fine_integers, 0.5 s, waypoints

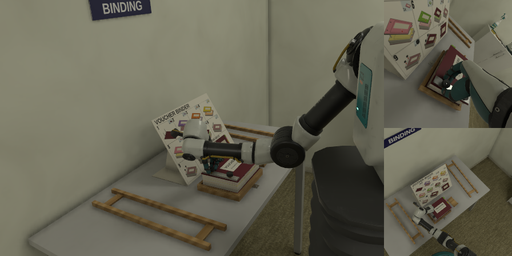R 474 -433 95, 0 0 -100, -33 -94 0, 21, tips 14 29 124, 24 66 126, 6 64 125, -10 43 56, -22 42 51. Base. Camera 235 659 696, 25 -90 -36, -97 -23 -9
47421,-43262,9477,30934,-5285,-63,2144,1428,2871,12420,2391,6619,12560,602,6411,12493,-972,4309,5573,-2188,4163,5097,0,0,0

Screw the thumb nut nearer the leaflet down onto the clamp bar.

47220,-43419,9503,29748,10070,-106,2925,1480,2461,12419,2385,7015,12564,605,6859,12467,-970,4145,6095,-2141,4002,5557,13,-15,1
